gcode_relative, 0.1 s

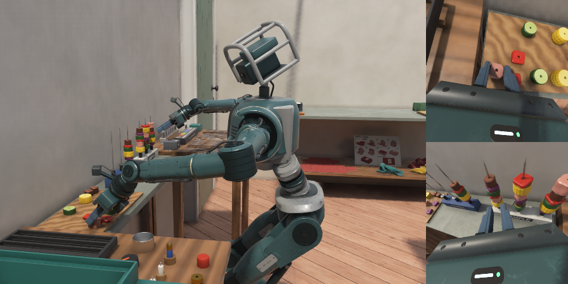R 528 -281 950, 79 35 -50, 41 -91 -1, 16. L 496 455 819, 68 -6 -73, -8 -100 0, 30. Base. Camera -26 1418 1264, 17 -96 -21, -99 -17 0

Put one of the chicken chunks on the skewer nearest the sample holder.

T2 G91 G1 X0.0 Y-0.1 Z10.9 A0.0 B0.0 C0.0 S28.5
